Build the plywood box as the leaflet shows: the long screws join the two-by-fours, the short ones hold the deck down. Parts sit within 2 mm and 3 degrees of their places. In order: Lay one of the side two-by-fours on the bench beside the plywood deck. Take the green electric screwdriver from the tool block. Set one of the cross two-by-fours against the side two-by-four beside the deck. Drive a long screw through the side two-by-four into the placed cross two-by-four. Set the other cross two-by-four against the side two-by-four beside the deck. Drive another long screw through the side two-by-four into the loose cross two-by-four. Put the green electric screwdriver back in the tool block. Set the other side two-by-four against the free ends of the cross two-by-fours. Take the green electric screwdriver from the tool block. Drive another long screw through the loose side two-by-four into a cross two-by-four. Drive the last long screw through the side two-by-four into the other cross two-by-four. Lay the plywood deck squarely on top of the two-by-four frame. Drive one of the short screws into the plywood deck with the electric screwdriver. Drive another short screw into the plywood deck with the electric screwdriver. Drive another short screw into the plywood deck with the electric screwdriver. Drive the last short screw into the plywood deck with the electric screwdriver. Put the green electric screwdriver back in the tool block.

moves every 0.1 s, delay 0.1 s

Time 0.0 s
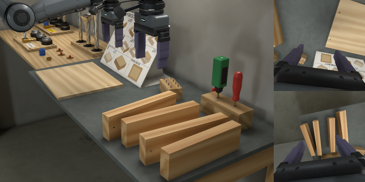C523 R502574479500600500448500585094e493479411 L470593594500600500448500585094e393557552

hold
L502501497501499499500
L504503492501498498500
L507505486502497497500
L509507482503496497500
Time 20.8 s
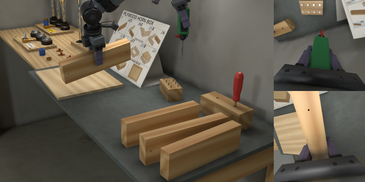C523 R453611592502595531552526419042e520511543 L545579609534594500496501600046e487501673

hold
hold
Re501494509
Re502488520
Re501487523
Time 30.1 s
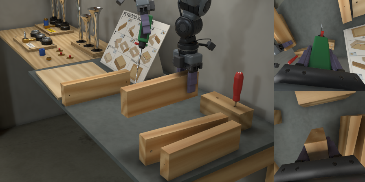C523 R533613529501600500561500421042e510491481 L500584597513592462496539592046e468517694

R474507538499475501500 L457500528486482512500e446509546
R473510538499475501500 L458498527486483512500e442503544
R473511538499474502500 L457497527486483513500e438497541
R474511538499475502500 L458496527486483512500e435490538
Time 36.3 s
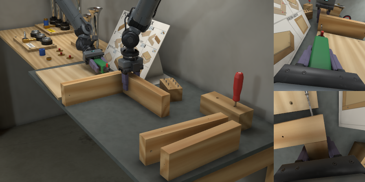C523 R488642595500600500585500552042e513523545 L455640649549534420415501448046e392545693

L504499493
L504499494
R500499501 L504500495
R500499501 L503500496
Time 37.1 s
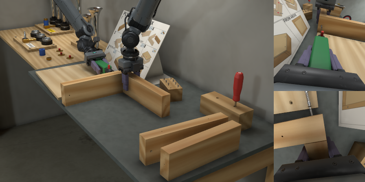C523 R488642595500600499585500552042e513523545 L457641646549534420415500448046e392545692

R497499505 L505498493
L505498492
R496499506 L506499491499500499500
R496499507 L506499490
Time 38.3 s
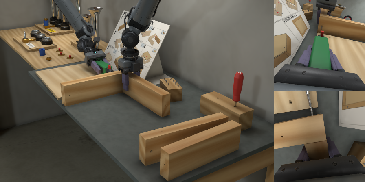C523 R488642595501600499585500552042e513523545 L457641645550534420415500447046e392546691

L507499489
L507499489
hold
L507499489
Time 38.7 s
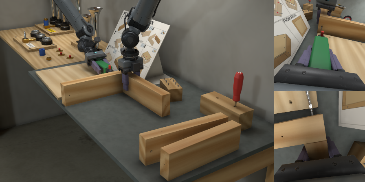C523 R488642595501600499585500552042e513523545 L458641645550534420415500447046e392546691

hold
hold
L506499489
hold
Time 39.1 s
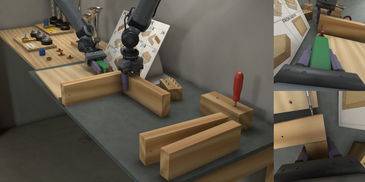C523 R488642595501600499585500552042e513523545 L458641644549534420415500447046e392546691

L506499489
hold
hold
L507499489
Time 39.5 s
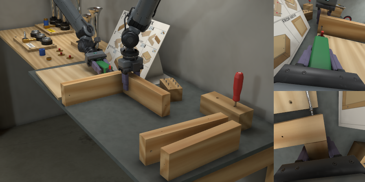C523 R488642595501600499585500552042e513523545 L458641644550534420415500447046e392546691

hold
hold
hold
hold
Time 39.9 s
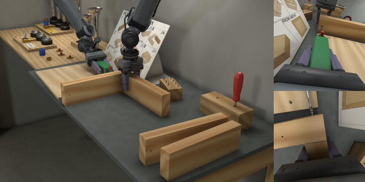C523 R488642595501600499585500552042e513523545 L458641644550534420415499447046e393546691

hold
hold
hold
hold
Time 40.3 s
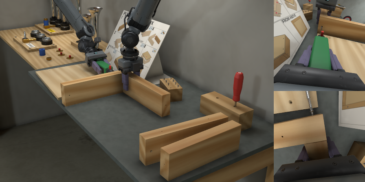C523 R488642595501600499585500552042e513523545 L458641644550534420415499447046e393546691

L506499489
R494500509 L507499488
hold
hold
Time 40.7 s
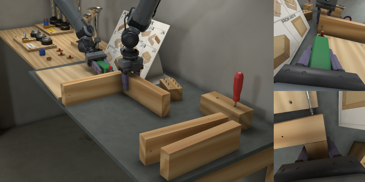C523 R488642595501600499585500552042e513523545 L458641643550534420415499447046e392546690

L507499488
hold
hold
L508499488
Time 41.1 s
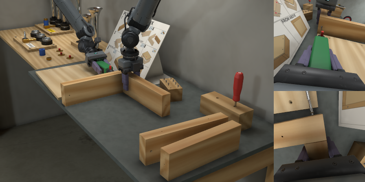C523 R488642595501600499585500552042e513523545 L458641643550534420415499447046e392546690

hold
hold
hold
hold
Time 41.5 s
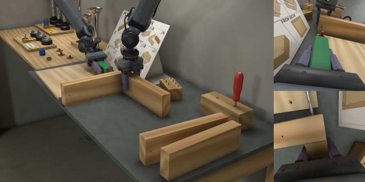C523 R488642595501600499585500552042e513523545 L459641643549534420415499447046e393546690

L507499488
hold
hold
L508499488
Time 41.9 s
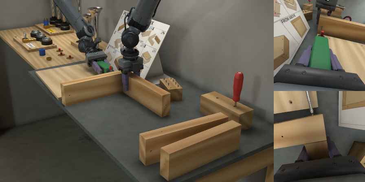C523 R488642595501600499585500552042e513523545 L459641643550534420415499447046e393546690

hold
hold
hold
L507499488
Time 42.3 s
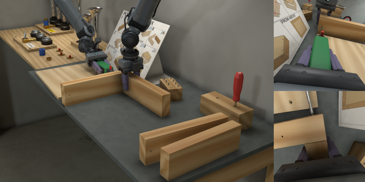C523 R488642595501600499585500552042e513523545 L459641643549534420415499447046e393546690

hold
L508499488
hold
hold
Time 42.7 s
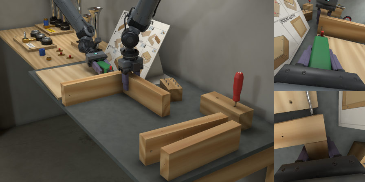C523 R488642595501600499585500552042e513523545 L459641642549534420415499447046e393546690

hold
hold
hold
hold
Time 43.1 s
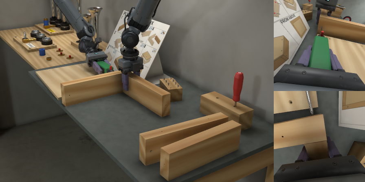C523 R488642595501600499585500552042e513523545 L459641642549534420415499447046e393547690

hold
hold
L507499489
L507499488
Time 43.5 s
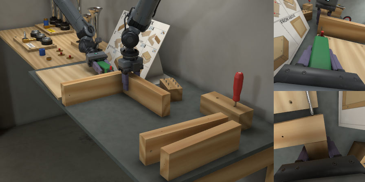C523 R488642595501600499585500552042e513523545 L459641642549534420415499447046e393547690

hold
hold
hold
L508499488e501505491
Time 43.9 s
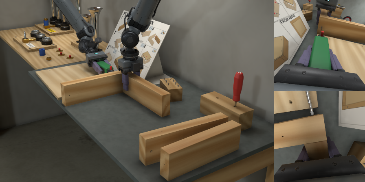C523 R488642595501600499585500552042e513523545 L459641642550534420415499447046e393547690

hold
hold
hold
hold
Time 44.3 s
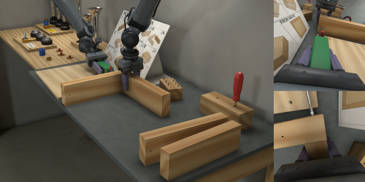C523 R488642595501600499585500552042e513523545 L459641642549534420415499447046e393547689

L508499488
hold
hold
L508499487
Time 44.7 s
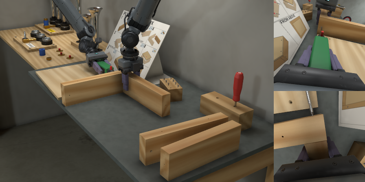C523 R488642595501600499585500552042e513523545 L459641642549534420415499447046e393547689

hold
hold
hold
hold
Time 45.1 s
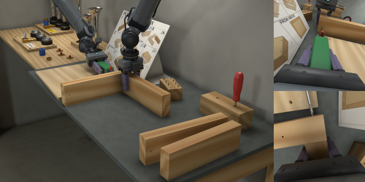C523 R488642595501600499585500552042e513523545 L459641642549534420415499447046e393547689

L508499487
hold
hold
L509499487
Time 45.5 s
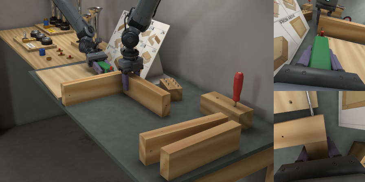C523 R488642595501600499585500552042e513523545 L459641641550534420415499447046e393547689

hold
hold
hold
hold
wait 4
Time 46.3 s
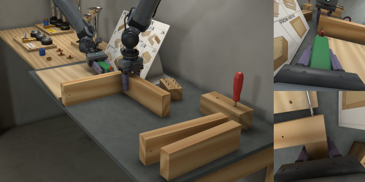C523 R488642595501600499585500552042e513523545 L459641641549534420415498447046e393547689

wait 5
R494499509
R495499507 L507499490
R496499506 L505499492
R497499504 L503499495
R498499503 L502499497
R499499502 L501499499
R499499501 L500499501
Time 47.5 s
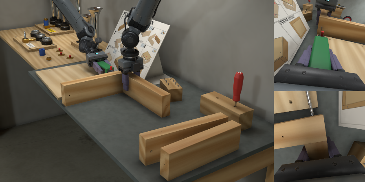C523 R488642595501600500585499552042e513523545 L459641641550534420415500447046e393547689

hold
R500499500
R500499500
hold
R500501500500500501516
hold
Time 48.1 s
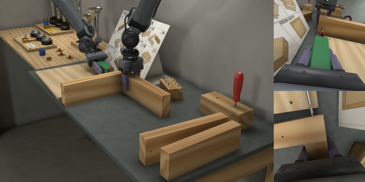C523 R488642595500600500585500552042e513523545 L459641642550534420415500447046e392547689

hold
hold
hold
hold
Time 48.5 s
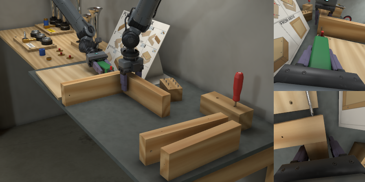C523 R488643595500600500585500552058e513523545 L459641642550534420415500447046e393547689

R500498500 L499499500
R500490500 L499499501
R500479500 L497499504
R501466500 L493499511
R501457499 L490496516500502499500
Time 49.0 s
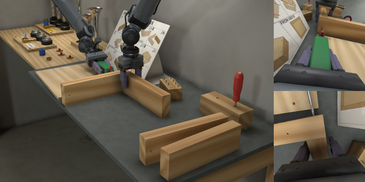C523 R488636595500600500585500552058e516518542 L458641643550534420415500447046e392547690

R505454494500503500500 L493484516505507495500
R510458486500506500500 L498471511509512492500
R519475473500511500500 L502462506511515490500
R526491462500515500500 L505458503513517488500
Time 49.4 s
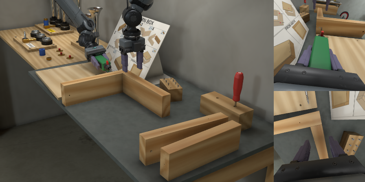C523 R491617591500600501588500547058e522508532 L456632649542538417409512460046e386539699

R530498456499517500500 L507457501514518487500
R531500456499518500500 L509459499513518487500
R530500457500518500500 L512463495513518487500
R530499457500517500500 L515467491513518487500
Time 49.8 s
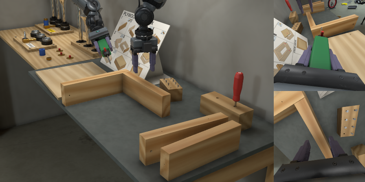C523 R504616572500600500598500522058e521503510 L460614649527549417407536491046e384529709

R530499456500517500500 L518471486513518487500
R530499457500517500500 L521476483513518488500
R530499456500518500500 L524481478513518488500
R531499456500518500500 L528483476513518487500
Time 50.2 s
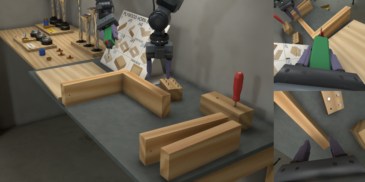C523 R517616552500600500600500495058e516498493 L468602642515562423418552525046e394529712

R530499457500517500500 L530485473513517488500
R530499458500517500500 L530487472514517488500
R530499457500517500500 L531488471514518488500
R530499457500517500500e490491483 L531488472513518488500
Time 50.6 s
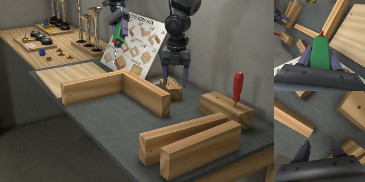C523 R530615533499600500595501469058e510494481 L481597630509575434440557557046e412536707

R530499457500517499500e492492487 L531487472513518487500e556503487
R530499457500517499500 L531487472514518488500e561495489
R530499457500518500500 L532488472514518488500e565487487
R530499457500518500500 L533489471513517488500e565481485
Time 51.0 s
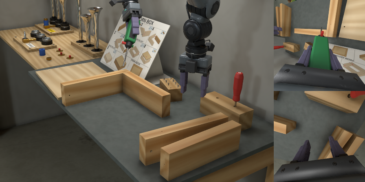C523 R543615513500600500583500445058e507491477 L494591617508586449471551581046e439535701

R530499458500517500500 L533490472513517487500e563477481
R530499457500517500500 L532490471514518487500e560476474
R529499458499517500500 L533491470514518488500e557472469
R526501463499515500500 L533492470513518488500e549474463
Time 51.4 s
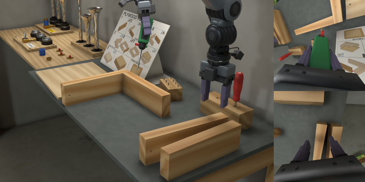C523 R556614494500600501565501424058e507492477 L509588604514593465504534594046e466524689

R518507476500510499500 L533493471513518487500e540479459
R508512488500505499500 L532495471514517487500
R502509496 L529498473513515489500
R501503499 L526502476510513491500
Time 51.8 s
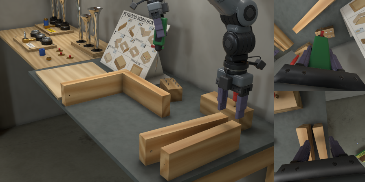C523 R563618485500600500555500416058e509496481 L523586591525595480534511594046e480516671

L516509485506509494500
L506514494502504497500
L501510500
L500503501500500500500
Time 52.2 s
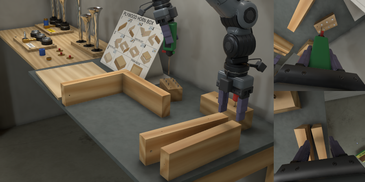C523 R563618485500600500555500416058e509496481 L529590585530594485545500590046e482516665

L500499500
hold
hold
hold
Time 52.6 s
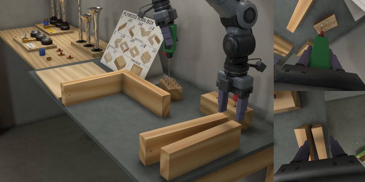C523 R563618484500600500555500416058e509496481 L529591585530594485545500590046e482516665

R499510501500500500490 L500506500
R498521502 L500512499
R497530503 L500512500
R500535501 L500508500
